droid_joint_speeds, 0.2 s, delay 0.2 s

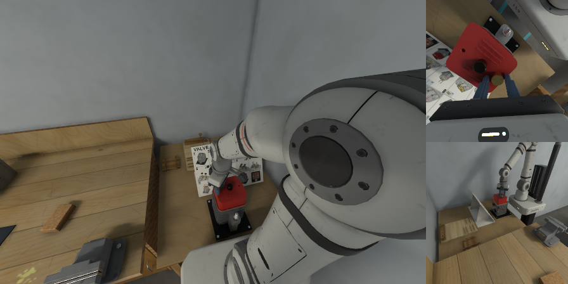R joints -6 -6 143 0 42 138, 335 31 243, 1 1 -100, -74 67 0, 34. Torso joints 523. Base. Camera 7 132 785, 75 -16 -64, -21 -98 0

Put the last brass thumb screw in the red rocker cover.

[0.01, -0.16, -0.11, 0.00, 0.26, 0.00, 0.69, 0.000, 0.000, 0.000, 0.00]
